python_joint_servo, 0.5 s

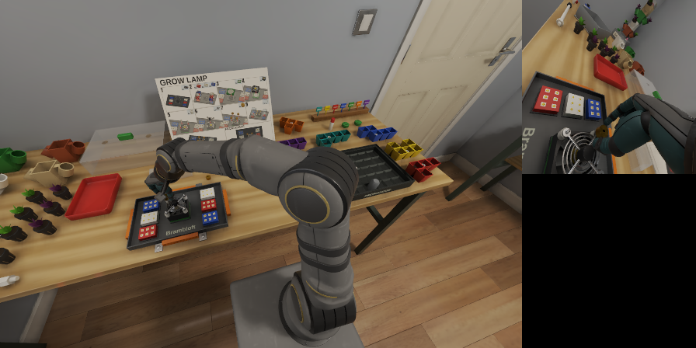R joints 3 15 45 101 -4 32 -12, 421 325 75, 0 0 -100, 61 80 0, 15, tips 13 20 105, 13 59 105, 5 36 63. Torso joints 397. Base. Camera 16 138 548, 65 -18 -74, -26 -96 0
arm.servo_j([0.048, 0.267, 0.793, 1.760, -0.063, 0.559, -0.212])
arm.gripper.move(0.015)
arm.move_thumb(0.013, 0.020, 0.105)
arm.move_index(0.013, 0.059, 0.105)
arm.move_middle(0.005, 0.036, 0.063)
torso.move(0.397)
base.move(0.000, 0.000, 0.000)

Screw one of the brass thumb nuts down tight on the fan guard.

arm.servo_j([0.070, 0.282, 0.811, 1.764, -0.045, 0.554, -0.268])
arm.gripper.move(0.006)
arm.move_thumb(0.013, 0.027, 0.105)
arm.move_index(0.013, 0.053, 0.105)
arm.move_middle(0.005, 0.037, 0.062)
